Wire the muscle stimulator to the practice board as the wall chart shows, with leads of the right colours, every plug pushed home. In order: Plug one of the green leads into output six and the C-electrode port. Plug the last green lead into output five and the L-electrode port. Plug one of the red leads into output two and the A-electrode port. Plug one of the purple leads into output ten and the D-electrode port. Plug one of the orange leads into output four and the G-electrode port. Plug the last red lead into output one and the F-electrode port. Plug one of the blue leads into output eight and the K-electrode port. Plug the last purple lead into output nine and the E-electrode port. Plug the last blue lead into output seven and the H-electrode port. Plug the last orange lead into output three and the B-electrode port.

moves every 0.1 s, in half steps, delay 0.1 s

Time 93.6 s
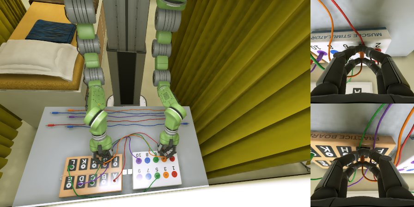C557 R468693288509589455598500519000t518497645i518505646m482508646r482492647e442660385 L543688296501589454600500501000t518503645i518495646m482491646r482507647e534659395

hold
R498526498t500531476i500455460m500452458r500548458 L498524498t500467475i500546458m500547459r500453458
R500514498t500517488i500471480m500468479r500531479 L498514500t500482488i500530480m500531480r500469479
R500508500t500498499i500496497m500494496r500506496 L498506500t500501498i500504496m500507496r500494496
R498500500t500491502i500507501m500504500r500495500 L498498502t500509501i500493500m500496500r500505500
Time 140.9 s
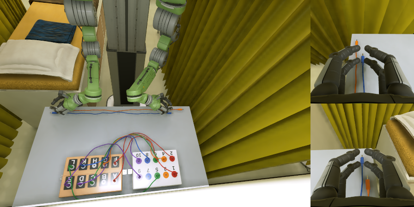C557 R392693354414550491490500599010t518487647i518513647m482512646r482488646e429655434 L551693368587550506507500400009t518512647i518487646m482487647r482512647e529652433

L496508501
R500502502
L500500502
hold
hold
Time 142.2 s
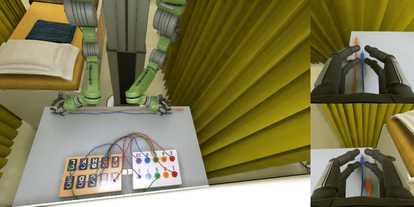C557 R391695353414550491490501599010t518487647i518513647m482512646r482488646e430656434 L551695367586550506507500400009t518512647i518487646m482487647r482512647e529654433

R495540497500502500500 L505542495
R490540498e504502489 L509540496500498500500e497512493
R490530500 L510528500
R491520502 L510520502
R491514502 L509512504
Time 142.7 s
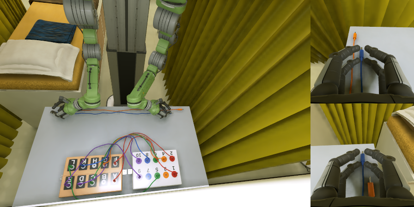C557 R389704353414550492491500600010t518487647i518513647m482512646r482488646e430657432 L552703366586550508509500400009t518512647i518487646m482487647r482512647e528656431

R493506503 L507504504
R493506503m500501501 L505504503
Rr500499501
Rm500502501
R498506502t500503500i500497500m500500501r500501501 Lt500497500i500502500m500501501r500498501
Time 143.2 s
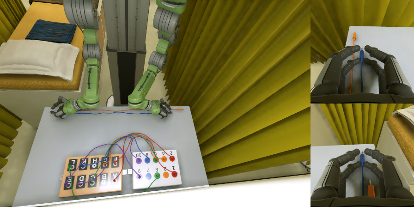C557 R388704352414550491491501600010t518487647i518513647m482511646r482489646e430657432 L554704366586550507508500400009t518512647i518487646m482488646r482512646e529658432

Rt500505500i500494500m500497501r500504501 Lt500495500i500504500m500504500r500496500
Rt500505500 Lt500495500i500504500
Rt500505500i500494500m500496500r500505500 Lt500495500i500505500m500505500r500495500
Rt500501500i500498499m500498499r500503499 Lt500496500i500505500m500501500r500499500
Rt500505498i500492496m500491496r500510496 Li500505500m500499500
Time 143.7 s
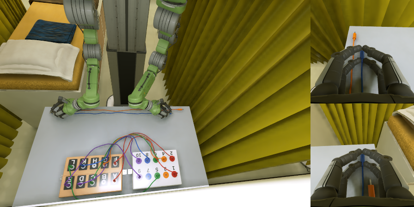C557 R388703352414550491491501600000t518493647i518508647m482510647r482490647e430658432 L554704366586550507508499400000t518507647i518491646m482490647r482510647e529658432

Rt500504497 Lt500495497i500508496m500509496r500491496
R499502504t500506497i500491496m500490496r500511495 L502500502t500497498i500504497m500506498r500494498
R499496504t500506497i500491496m500489496r500512495 L502494502t500496498i500505497m500507498r500493498
R500486502t500507497i500489495m500488495r500513494 L500484502t500493497i500510496m500511496r500488496
R502476502t500508497i500488495m500487495r500514494 L498474502t500492497i500511495m500513495r500487495
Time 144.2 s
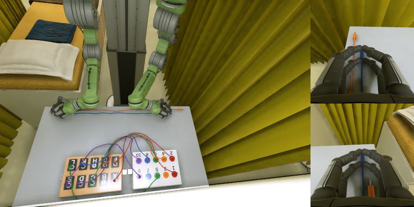C557 R388703352414550492491500600000t518494646i518506646m482509646r482492647e430657432 L554703366586550507508500400000t518505646i518493646m482491647r482509647e529657432

R505466503t500509496i500487494m500486494r500515493 L494468501t500491496i500513494m500514494r500486494
R510462502i500486494m500484493r500516493 L491464502t500491495i500514493m500515493r500485493
R512466502t500510495i500485493m500483492r500517492 L490466500t500490495i500515493m500516492r500484492
R512474502t500511495i500484492m500482491r500519491 L490474500t500489495i500516492m500517492r500483492
R508484502t500512494i500482491m500481491r500520490 L494484501t500488494i500517491m500518491r500482491
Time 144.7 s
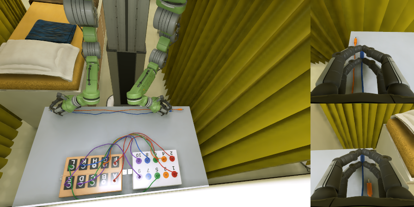C557 R390695353414550492491501600000t518494646i518505646m482508646r482492647e430655433 L552695366586550507508500400000t518504646i518493646m482492647r482508647e529653432

Rt500513494i500481490m500479490r500521489 Li500518491m500520490r500481490
Rt500513493i500480489m500478489r500522488 Lt500487493i500520490m500521489r500479489
Rt500514493i500479489m500477488r500523488 Lt500486492i500521489m500522488r500478488
R500498500t500515492i500478488m500476487r500525487 L500498500t500485492i500522488m500523487r500477487
R508490493497504495500t500516492i500477487m500475486r500526486 L498486491497498503500t500484492i500523488m500524487r500476487
R516478483492510488500t500517491i500476486m500474485r500527485 L494472480492494509500t500484491i500524486m500526486r500475485
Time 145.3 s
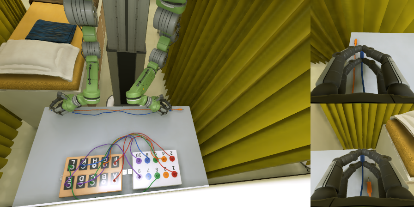C557 R390693353414550492491500600000t518495646i518505646m482508647r482492647e430654433 L551693366586550507508500400000t518504646i518494646m482492646r482508647e528652431

R527462469484518478500t500518490i500475484m500472484r500528483 L491454463482486517500t500483491i500525486m500527485r500474485
R535450458478528469500i500473484m500471483r500529483 L490438451472480525500t500482490i500526485m500528484r500472484
R540448457473532464500t500519489i500472482m500470482r500530481 L491436447467476530500t500481489i500527484m500529483r500471483
R540454457471532463500t500520489i500471482m500469481r500531481 L489442447465474531500i500529483m500530482r500470482
R540458457471532463500t500521488i500470481m500468480r500532479 L487448444465474531500t500480488i500530482m500531481r500469481
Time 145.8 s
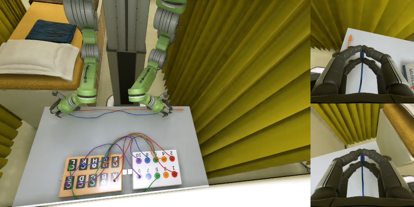C557 R398684344426567498512516598000t518495646i518505646m482508647r482493647e432651421 L549681356575566507524484404000t518504646i518494646m482492647r482508647e526647424

R540464457471534461500t500521487i500469480m500467479r500533478 L486456442467474532500i500531481m500532480r500468480
R542470456471534461500t500522487i500468479m500466478r500534478 L485462437466472534500t500478487i500531480m500533479r500467479
R546476455471532463500t500523486i500467478m500465477r500535476 L485466435466472534500t500478486i500532479m500534478r500466478
R547478453471532463500t500523485i500466476m500464475r500536475 L483466435467472532500t500477485i500533477m500535476r500465476
R547478453471532461500t500524485m500463475r500537474 L483468437467472532500t500476485i500534477m500536476r500464476
